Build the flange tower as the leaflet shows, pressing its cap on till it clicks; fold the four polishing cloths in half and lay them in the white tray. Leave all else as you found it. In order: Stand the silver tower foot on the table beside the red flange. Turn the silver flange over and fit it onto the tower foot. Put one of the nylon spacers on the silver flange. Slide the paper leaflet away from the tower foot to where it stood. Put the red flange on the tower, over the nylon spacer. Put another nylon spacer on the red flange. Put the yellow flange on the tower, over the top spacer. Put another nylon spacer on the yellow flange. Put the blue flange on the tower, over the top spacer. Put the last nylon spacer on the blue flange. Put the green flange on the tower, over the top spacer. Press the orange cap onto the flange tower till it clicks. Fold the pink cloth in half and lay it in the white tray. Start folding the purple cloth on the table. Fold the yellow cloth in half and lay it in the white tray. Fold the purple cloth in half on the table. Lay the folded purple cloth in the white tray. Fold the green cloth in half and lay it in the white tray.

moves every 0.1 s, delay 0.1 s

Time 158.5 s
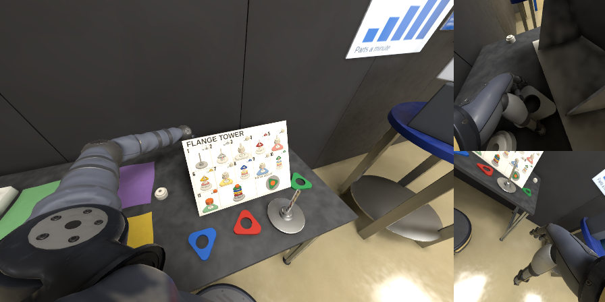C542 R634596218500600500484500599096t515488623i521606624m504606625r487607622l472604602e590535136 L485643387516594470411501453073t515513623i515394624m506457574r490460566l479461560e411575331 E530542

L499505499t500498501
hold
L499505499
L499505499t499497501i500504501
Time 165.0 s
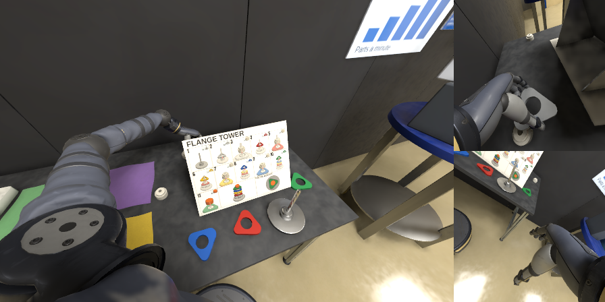C542 R634595218500600500484500599096t515488623i521606624m504606625r487607622l472604602e590535135 L462629399518595473416501446061t517507625i515409625m506455563r490457556l478458551e405568328 E530542

L488498505502492501500
L488498505501492501500t500469503
L488499505501492501500
L488499505502492501500
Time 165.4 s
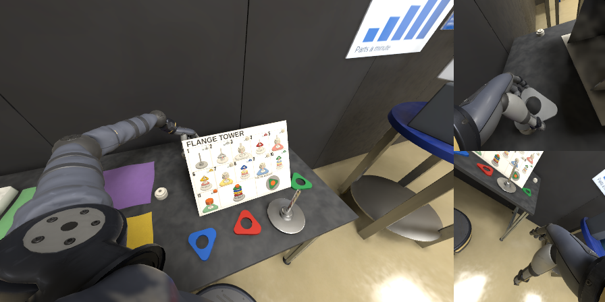C542 R634595218500600500484500599096t515488623i521606624m504606625r487607622l472604602e590535136 L457629402520595478423501436061t517508625i515409625m506455563r490457556l478458551e402567326 E530542

L488499504502492501500
L488498504501493501500
L488498505501493501500
L489499505502492501500
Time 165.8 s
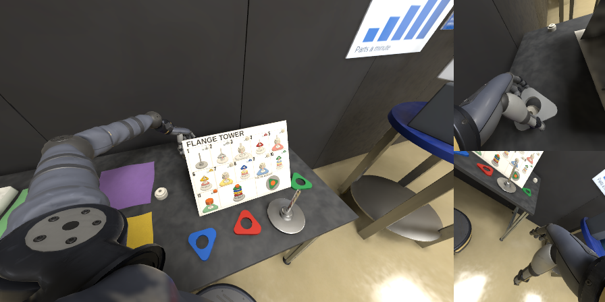C542 R634595218500600500484500599096t515488623i521606624m504606625r487607622l472604602e590535135 L451629404521596482431502427061t517508625i515409625m506455563r490457556l478458551e399566324 E530542

L491502504501493501500
L493504502501495501500
L496504501
L499503500
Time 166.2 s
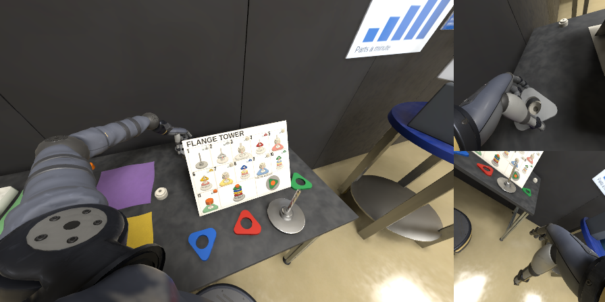C542 R634595218500600500484500599096t515488623i521606624m504606625r487607622l472604602e590535135 L447630406522597486439502421061t517508625i515409625m506455563r490457556l478458551e397565322 E530542

L500501500
hold
L500498500t499470503
hold
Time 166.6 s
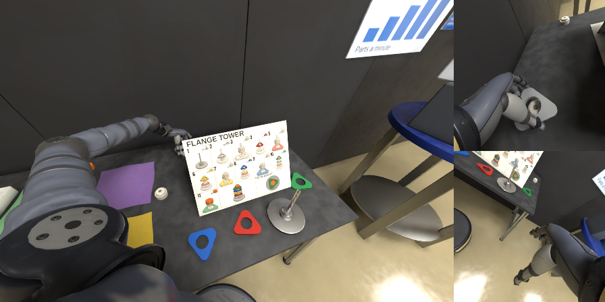C542 R634595218500600500484500599096t515488623i521606624m504606625r487607622l472604602e590535135 L447631406522597487439503421061t517508625i515409625m506455563r490457556l478458551e397565322 E530542

hold
hold
hold
L501498499
hold
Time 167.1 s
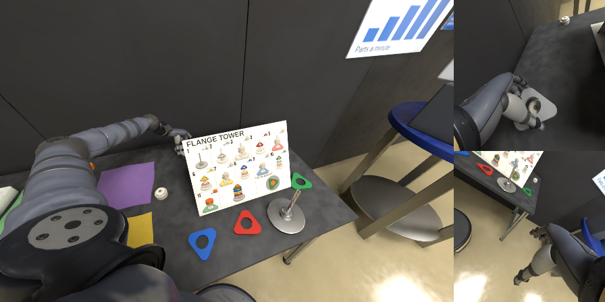C542 R634595218500600500484500599096t515488623i521606624m504606625r487607622l472604602e590535135 L447631406522597487439503421061t515508624i515409625m506455563r490457556l478458551e397565322 E530542

hold
hold
L500499500
L500501499
L501503499
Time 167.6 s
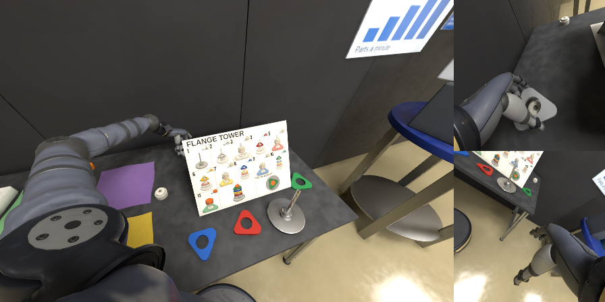C542 R634595218500600500484500599096t515488623i521606624m504606625r487607622l472604602e590535135 L447631406522597487439503421061t515508624i515409625m506455563r490457556l478458551e397565322 E530542

L502503499
L502503499t502470503
L501504499
L500504499
